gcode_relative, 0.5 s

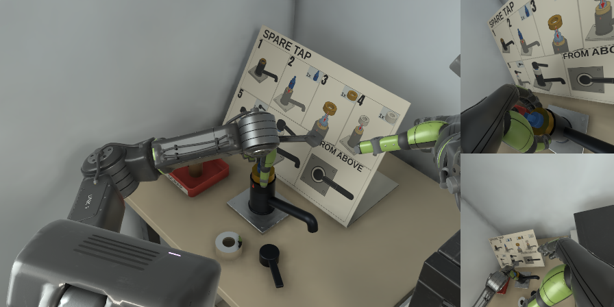R 456 65 492, -17 82 -55, 97 5 -22, 96, tips 15 -12 123, 21 106 124, 4 106 125, -13 107 122, -28 104 102. L 508 413 118, 0 0 -100, -57 -82 0, 46, tips 15 -16 125, 24 -77 125, 6 -77 125, -10 -40 66, -21 -39 60. Base. Camera -17 -296 983, 39 62 -68, 84 -54 -1

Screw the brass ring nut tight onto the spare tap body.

T1 G91 G1 X-0.4 Y0.0 Z0.1
T2 G91 G1 X-0.6 Y-0.7 Z-0.1 A-0.1 B0.0 C-22.8 S28.2
T2 M100 (thumb) 1.1 -16.8 -3.9
T2 M100 (index) -0.6 7.1 -1.8
T2 M100 (middle) 0.0 6.2 -2.7
T2 M100 (ring) 0.1 0.0 -3.2
T2 M100 (little) 0.3 -0.3 -2.7
